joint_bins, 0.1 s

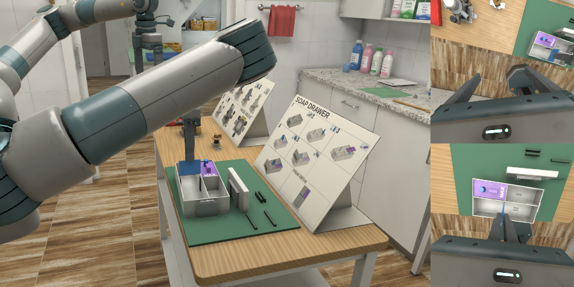R joints 113 13 -110 100 -69 73 -75, 557 9 138, 0 0 -100, -43 -91 0, 9. L joints 122 46 -99 99 -66 100 -127, 571 279 303, 0 0 -100, 0 -100 0, 128. Torso joints 631. Camera 64 -763 565, 56 73 -39, 80 -60 1

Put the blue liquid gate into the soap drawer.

128 128 126 128 128 126 128 0 128 128 128 128 128 128 128 255 128
